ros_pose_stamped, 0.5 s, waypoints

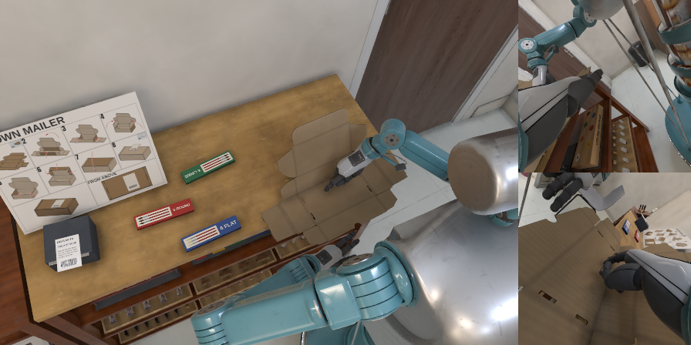R 437 -15 814, 15 0 -99, -2 100 0, 0, tips 33 78 95, 29 109 122, 5 40 64. L 226 132 758, 8 -24 -97, -28 92 -26, 30, tips 56 -104 74, 27 -144 97, 5 -154 102. Base. Camera -40 516 1964, 45 -23 -87, -40 -91 3
right_pose: {position: {x: 0.4365, y: -0.0153, z: 0.8142}, orientation: {x: -0.008, y: 0.997, z: 0.002, w: 0.078}}
right_gripper: {position: 0.0000}
right_thumb: {thumb_x: 0.0330, thumb_y: 0.0783, thumb_z: 0.0945}
right_index: {index_x: 0.0288, index_y: 0.1093, index_z: 0.1217}
right_middle: {middle_x: 0.0054, middle_y: 0.0400, middle_z: 0.0643}
left_pose: {position: {x: 0.2263, y: 0.1317, z: 0.7583}, orientation: {x: -0.147, y: 0.981, z: -0.128, w: 0.022}}
left_gripper: {position: 0.0298}
left_thumb: {thumb_x: 0.0556, thumb_y: -0.1038, thumb_z: 0.0741}
left_index: {index_x: 0.0266, index_y: -0.1436, index_z: 0.0967}
left_middle: {middle_x: 0.0045, middle_y: -0.1536, middle_z: 0.1018}
base: {forward: 0.0000, left: 0.0000, turn_left: 0.000}

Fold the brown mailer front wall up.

right_pose: {position: {x: 0.4443, y: -0.0131, z: 0.8071}, orientation: {x: -0.018, y: 0.997, z: 0.003, w: 0.077}}
right_thumb: {thumb_x: 0.0330, thumb_y: 0.0784, thumb_z: 0.0946}
right_index: {index_x: 0.0288, index_y: 0.1094, index_z: 0.1217}
right_middle: {middle_x: 0.0055, middle_y: 0.0400, middle_z: 0.0651}
left_pose: {position: {x: 0.2185, y: 0.1268, z: 0.7201}, orientation: {x: -0.170, y: 0.977, z: -0.128, w: 0.024}}
left_thumb: {thumb_x: 0.0549, thumb_y: -0.1038, thumb_z: 0.0746}
left_middle: {middle_x: 0.0046, middle_y: -0.1536, middle_z: 0.1019}
